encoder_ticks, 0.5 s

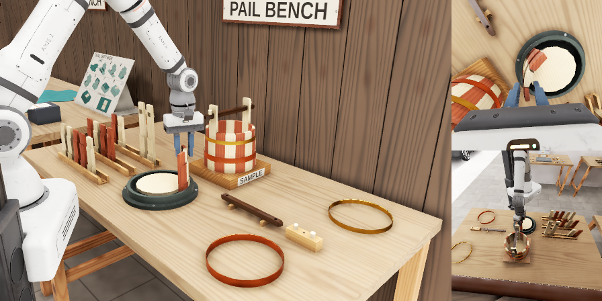R joints 55 31 113 1 36 -68, 343 -400 121, 1 0 -100, -21 98 0, 28. Torso joints 506. Base. Camera -790 -354 547, 93 -14 -35, -15 -99 1
2674,2400,3330,2058,2457,1277,28,506,0,0,2048

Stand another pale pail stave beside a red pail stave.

2664,2314,3313,2056,2559,1284,28,506,0,0,2048
